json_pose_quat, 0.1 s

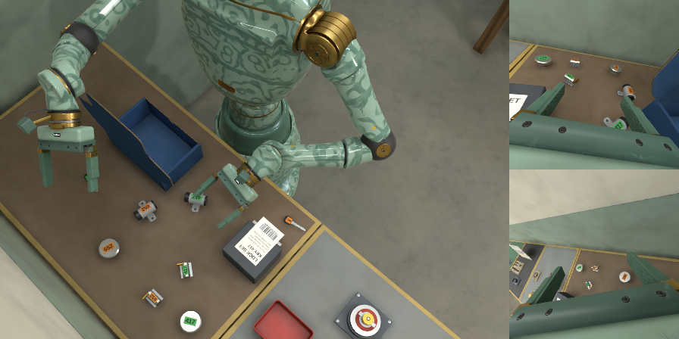R 656 -29 378, 66 46 -59, 34 -89 -30, 110. L 471 177 112, 88 -30 -36, -32 -95 2, 99. Base. Camera 758 511 1324, -34 -23 -91, -57 83 0
{"right": {"position": [0.656, -0.029, 0.378], "rotation": [0.213, -0.888, -0.097, -0.397], "gripper": 0.110}, "left": {"position": [0.471, 0.177, 0.112], "rotation": [0.101, 0.815, -0.125, 0.557], "gripper": 0.099}, "base": [0.000, 0.000, 0.000]}

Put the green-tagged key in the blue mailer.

{"right": {"position": [0.686, -0.074, 0.394], "rotation": [0.204, -0.859, -0.048, -0.467]}, "left": {"position": [0.472, 0.155, 0.095], "rotation": [0.149, 0.818, -0.217, 0.511], "gripper": 0.067}}
